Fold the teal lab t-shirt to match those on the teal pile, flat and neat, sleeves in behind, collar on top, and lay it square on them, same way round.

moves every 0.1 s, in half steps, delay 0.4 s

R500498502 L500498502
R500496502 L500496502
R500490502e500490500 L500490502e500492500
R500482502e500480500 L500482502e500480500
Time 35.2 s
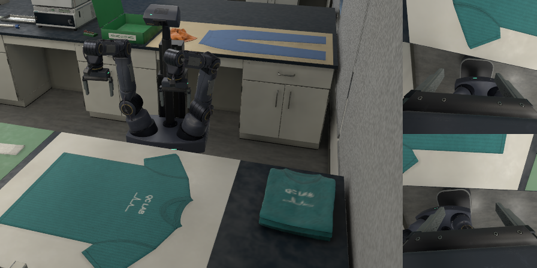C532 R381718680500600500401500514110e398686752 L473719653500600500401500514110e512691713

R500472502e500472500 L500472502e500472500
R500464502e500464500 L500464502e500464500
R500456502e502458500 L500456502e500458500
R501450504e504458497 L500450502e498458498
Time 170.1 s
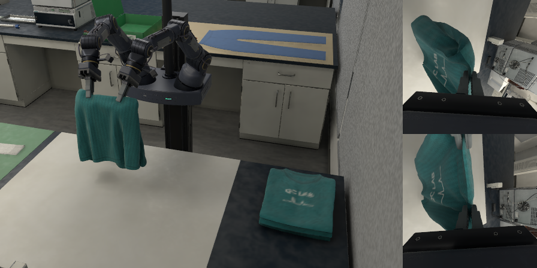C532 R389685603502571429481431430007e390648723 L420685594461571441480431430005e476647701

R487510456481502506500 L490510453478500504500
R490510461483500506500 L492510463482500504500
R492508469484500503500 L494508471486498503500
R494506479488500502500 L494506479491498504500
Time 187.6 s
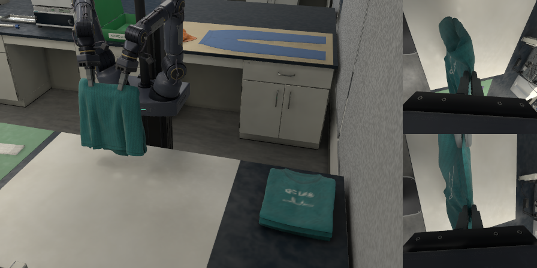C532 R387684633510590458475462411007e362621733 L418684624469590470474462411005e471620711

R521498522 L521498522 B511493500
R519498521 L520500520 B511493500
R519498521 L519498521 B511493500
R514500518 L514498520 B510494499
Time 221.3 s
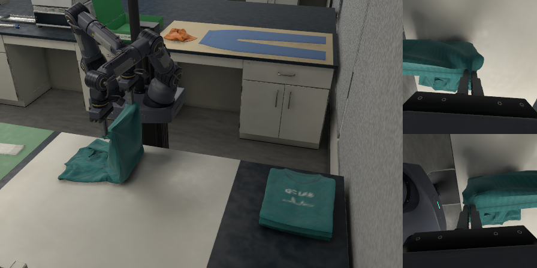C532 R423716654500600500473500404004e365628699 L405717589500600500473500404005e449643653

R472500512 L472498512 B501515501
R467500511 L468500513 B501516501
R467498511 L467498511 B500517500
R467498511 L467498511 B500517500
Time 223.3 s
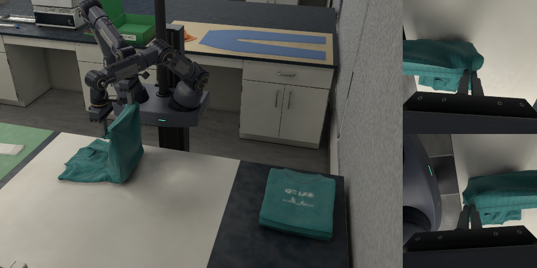C532 R422716654500600501473501404004e379623709 L404717590500600500473500404005e461652644

R476498511 L473498510 B500514500
R475500509 L475500509 B500513500
R477498509 L478498511 B500512500
R477500509 L479498508 B500512500
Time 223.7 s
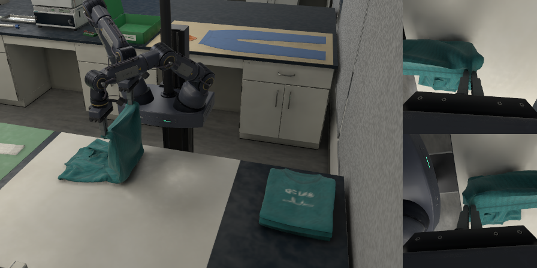C532 R423716654500600501473501404004e383623712 L404717589500600500473500404005e462655642

R479500508 L479498508 B500512500
R481498508 L481498508 B501511500
R483498508 L483500508 B501510501
R483498508 L485500507 B500509501
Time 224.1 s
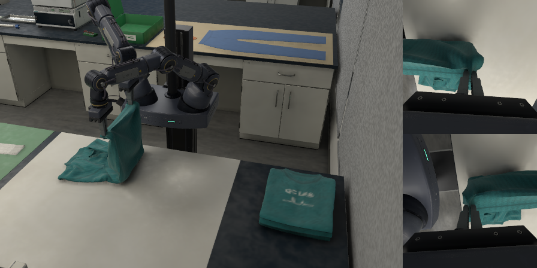C532 R422716654500600501473501404004e386623714 L404717590500600500473500404005e463658642

R487498507 L487498507 B500508500
R487498507 L487496507 B500507500
R491500504 L491498504 B500506500
R493500504 L493500504 B500505500
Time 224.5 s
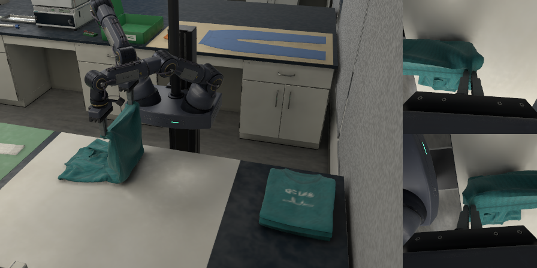C532 R422716654500600501473501404004e390623716 L405717589500600500473500404005e464662641

R493498506 L495498505 B500505500
R495498505 L497498505 B500504500
L499500504 B500503500
R500498502 L498500502
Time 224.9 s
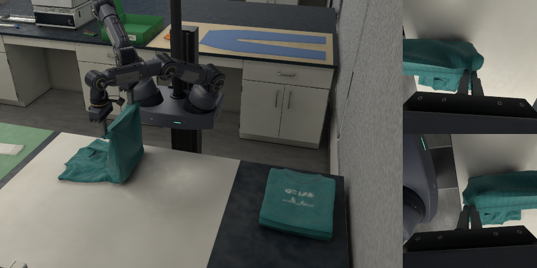C532 R422716654500600501473501404004e392623717 L404717589500600500473500404005e463666640

hold
hold
hold
R502500502
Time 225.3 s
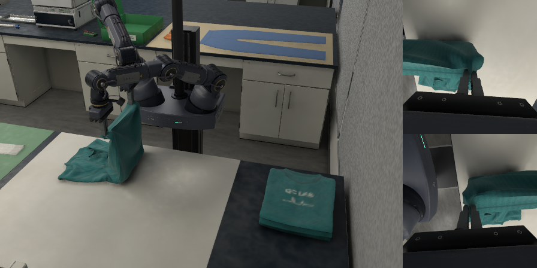C532 R423716654500600501473501404004e393623717 L405717589500600500473500404005e464667640

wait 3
R512500500 L512500500
R522500496500500502500 L522500498500500502500
R527500494 L527500494501500504500
R527502494500500502500 L527500494
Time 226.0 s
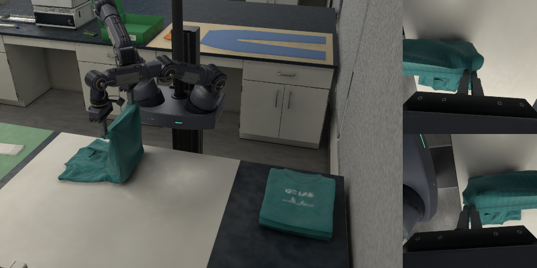C532 R422716654500600501473501404004e393623717 L404717589500600500473500404005e464667640

R528504496500500502500 L526502497500500502500
R528504496498500502500 L528502496501500504500
R529504494499500504500 L531502494
R531506492 L531504494501500504500
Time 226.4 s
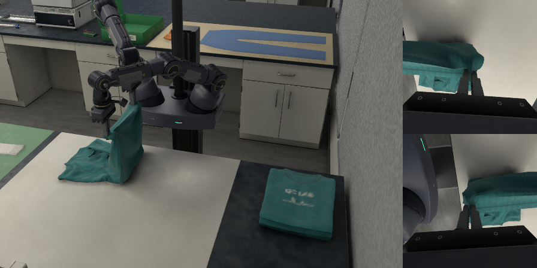C532 R426717653499600501473501404004e394623713 L408717588499600501473500404005e469661639

R533508493500500502500 L531506494
R533508493500500502500 L535508493501500504500
R535510493501500504500 L535508493
R537514492 L537510492501500504500
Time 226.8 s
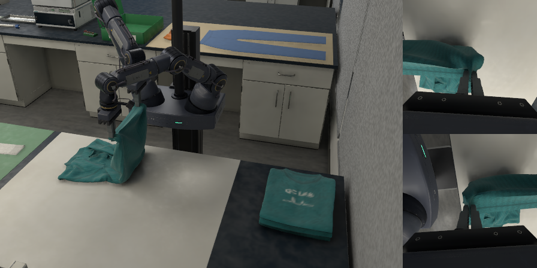C532 R432718651496600501473500404004e396623708 L414718587497600501473500404005e475656638

R539518492501500504500 L539516492501500504500
R539520492 L539520492501500504500
R539526492501500504500 L541526492501500504500
R541532492501500504500 L541530492501500504500
